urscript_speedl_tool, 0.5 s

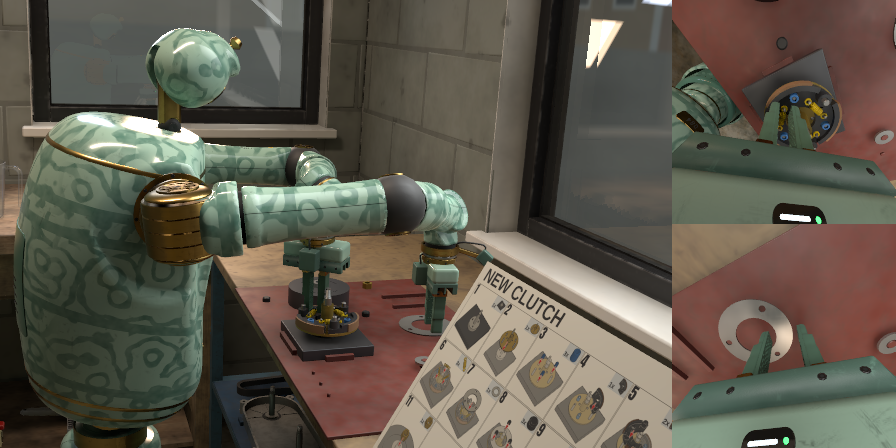R 210 541 1455, 0 100 0, 14 0 -99, 36. L -13 501 1411, 1 100 4, 93 0 -36, 14. Base. Camera 571, 1 24 97, 100 -5 0

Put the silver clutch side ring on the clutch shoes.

speedl(in_tool([0.001, 0.000, 0.022, 0.00, 0.00, 0.00]), a=5) # right
rq_move(227) # right
speedl(in_tool([0.008, 0.000, -0.114, 0.00, 0.00, -0.03]), a=5) # left
rq_move(223) # left
set_base([0.000, 0.000, 0.000])
